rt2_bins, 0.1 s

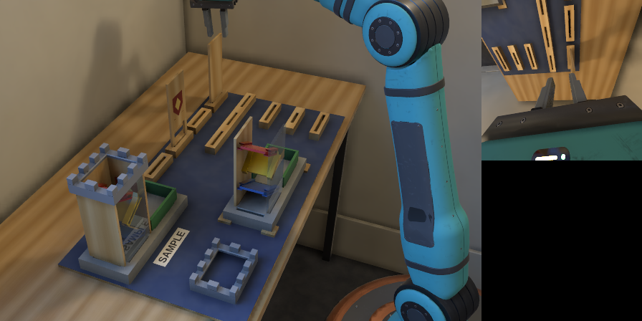R 736 -312 247, -6 -8 -99, 98 18 -7, 29. Camera 120 890 842, 33 -73 -60, -91 -42 0

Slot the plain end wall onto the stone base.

0 134 122 123 132 126 123 188
